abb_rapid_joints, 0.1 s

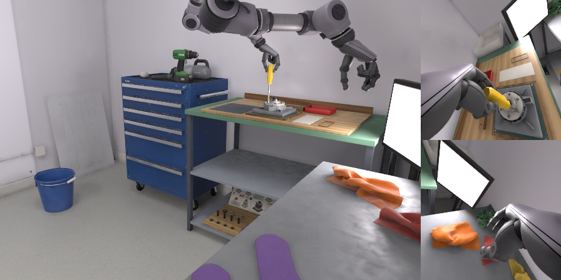R joints -21 28 114 11 -57 26, 380 -400 1120, 0 0 -100, 98 -18 0, 41, tips 15 19 124, 23 75 126, 5 75 125, -11 40 66, -27 38 59. L joints -21 37 109 36 -46 -7, 383 411 1099, 3 4 -100, -96 29 -2, 19, tips 13 -29 124, 22 -64 125, 5 -61 125, -12 -43 56, -28 -40 50. Torso joints 795. Base. Camera -207 -1330 1243, 15 95 -29, 99 -15 1
T_ROB_R: MoveAbsJ [-21.3,27.8,114.5,10.6,-56.6,25.7], vmax, fine, tool0;
T_ROB_R: g_MoveTo 41.4;
T_ROB_R: Set_thumb [14.9,18.5,124.5];
T_ROB_R: Set_index [23.0,74.9,125.7];
T_ROB_R: Set_middle [5.0,75.0,125.4];
T_ROB_R: Set_ring [-11.3,40.1,66.0];
T_ROB_R: Set_little [-27.0,37.5,59.5];
T_ROB_L: MoveAbsJ [-21.4,37.0,109.2,35.9,-46.3,-6.6], vmax, fine, tool0;
T_ROB_L: g_MoveTo 18.9;
T_ROB_L: Set_thumb [13.4,-29.0,124.0];
T_ROB_L: Set_index [22.0,-64.2,125.2];
T_ROB_L: Set_middle [5.0,-61.4,125.0];
T_ROB_L: Set_ring [-11.8,-42.8,55.7];
T_ROB_L: Set_little [-27.7,-40.1,50.5];
Set_torso [794.6];
Set_base [0.0,0.0,0.0];

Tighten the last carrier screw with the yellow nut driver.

T_ROB_R: g_MoveTo 41.7;
T_ROB_R: Set_thumb [14.5,18.4,124.8];
T_ROB_R: Set_index [23.3,75.1,125.7];
T_ROB_R: Set_middle [5.0,75.7,125.4];
T_ROB_R: Set_ring [-11.4,40.1,66.1];
T_ROB_R: Set_little [-27.3,37.4,59.1];
T_ROB_L: MoveAbsJ [-21.5,37.4,109.7,35.8,-46.6,-6.1], vmax, fine, tool0;
T_ROB_L: g_MoveTo 3.6;
T_ROB_L: Set_thumb [20.5,-64.2,107.9];
T_ROB_L: Set_index [20.0,-39.3,114.5];
T_ROB_L: Set_middle [5.0,-49.4,119.5];
T_ROB_L: Set_ring [-11.7,-42.8,55.6];
T_ROB_L: Set_little [-27.5,-40.2,50.4];
